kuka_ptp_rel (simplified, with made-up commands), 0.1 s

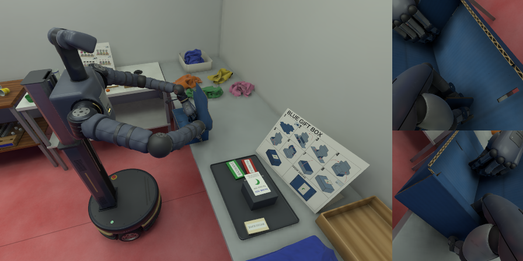R joints 85 37 -110 84 113 -31 -65, 593 -105 24, 31 -1 -95, 0 100 -1, 7, tips 16 40 122, 21 61 124, 4 63 124, -12 63 122, -27 63 110. L joints 53 34 -62 88 68 -58 -45, 587 105 20, 30 12 -95, -13 99 9, 0, tips 19 -36 124, 21 -48 125, 3 -44 123, -11 -42 119, -26 -49 109. Torso joints 651. Base. Camera 346 -945 867, 19 73 -66, 96 -27 -2

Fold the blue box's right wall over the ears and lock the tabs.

R: PTP_REL {A1 -1.20, A2 0.92, A3 1.58, A4 0.46, A5 1.41, A6 0.15, A7 -1.70}
R: GRIP(0.0)
R: SET_thumb({thumb_x 0.0, thumb_y 2.4, thumb_z -1.0})
R: SET_index({index_x 0.1, index_y -1.7, index_z -1.1})
R: SET_little({little_x 0.1, little_y -1.5, little_z 0.0})
